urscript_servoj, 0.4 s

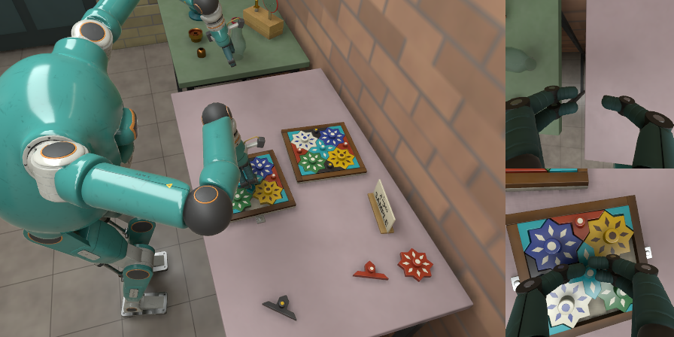R joints 106 56 -80 121 -111 89 0, 483 -118 877, 35 -13 -93, -2 -99 13, 7, tips 0 -14 130, 12 6 128, -12 14 132. L joints 91 93 -57 124 -97 88 -31, 478 334 965, 30 15 -94, 10 -99 -12, 30, tips 0 24 129, 12 -23 131, -12 -23 130. Torso joints 415. Camera 386 -784 1742, 9 63 -77, 99 -14 1
servoj([1.8428, 0.9728, -1.3981, 2.1124, -1.9399, 1.5531, 0.0044]) # right
rq_move(241) # right
set_thumb([0.000, -0.014, 0.130]) # right
set_index([0.012, 0.006, 0.128]) # right
set_middle([-0.012, 0.014, 0.132]) # right
servoj([1.5965, 1.6256, -1.0029, 2.1578, -1.6858, 1.5277, -0.5324]) # left
rq_move(194) # left
set_thumb([0.000, 0.024, 0.129]) # left
set_index([0.012, -0.023, 0.131]) # left
set_middle([-0.012, -0.023, 0.130]) # left
set_torso([0.415])

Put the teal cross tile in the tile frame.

servoj([1.8518, 0.9844, -1.4222, 2.1243, -1.9515, 1.5214, 0.0072]) # right
rq_move(255) # right
set_thumb([0.000, -0.008, 0.126]) # right
set_middle([-0.012, 0.006, 0.128]) # right
servoj([1.6005, 1.6272, -1.0002, 2.1590, -1.6831, 1.5311, -0.5319]) # left
set_index([0.012, -0.022, 0.130]) # left
set_torso([0.414])
